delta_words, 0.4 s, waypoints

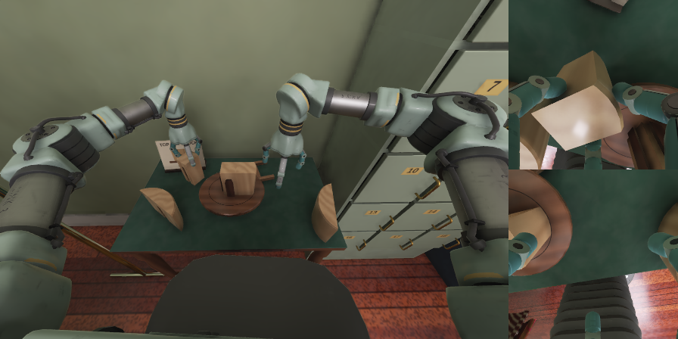R 88 395 391, -4 100 0, 74 4 -67, 115, tips 0 -66 147, 56 32 147, -57 32 147. L -253 448 511, 1 100 0, 57 0 83, 54, tips 0 29 145, 33 -18 147, -33 -19 146. Base. Camera 616, 0 71 70, 100 0 0

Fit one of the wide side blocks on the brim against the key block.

R right 135 down 44 near 52 ccw 23 tipright 2 open 1i501500500m499501500 L right 9 up 49 near 10 tipnear 1 ccw 29 close 14t500492497i479507493m520506494 B500500500
